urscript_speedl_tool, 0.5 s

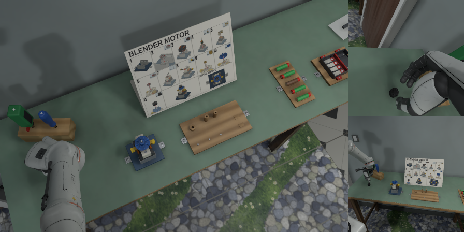R -422 1050 245, 1 100 0, -92 1 38, 38, tips 21 37 176, 33 96 178, 9 97 178, -14 57 94, -30 56 85. Base. Camera 1928, 0 92 40, 100 0 0

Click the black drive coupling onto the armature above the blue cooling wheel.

speedl(in_tool([0.011, 0.013, 0.048, 0.00, 0.00, -0.03]), a=5)
rq_move(184)
set_thumb([0.000, 0.000, 0.000])
set_index([0.000, 0.000, 0.000])
set_middle([0.000, 0.000, 0.000])
set_ring([0.000, 0.000, 0.000])
set_little([0.000, 0.000, 0.000])
set_base([0.000, 0.000, 0.000])
